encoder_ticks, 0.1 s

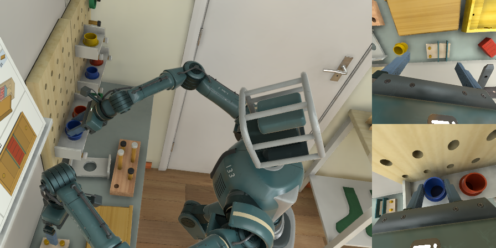R joints 106 11 -97 73 70 -60 -126, 655 24 256, 70 20 -69, 27 -96 0, 47. L joints 114 50 -101 80 104 -101 29, 511 328 243, 0 0 -100, 0 100 0, 110. Torso joints 250. Base. Camera 228 693 1133, 6 -69 -72, -94 -28 18
3256,2174,941,2874,2847,1364,619,47,3349,2622,904,2957,3228,900,2382,110,250,0,0,2048

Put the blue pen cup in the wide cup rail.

3240,2177,932,2886,2825,1377,638,38,3349,2622,904,2957,3228,900,2382,110,250,0,0,2048
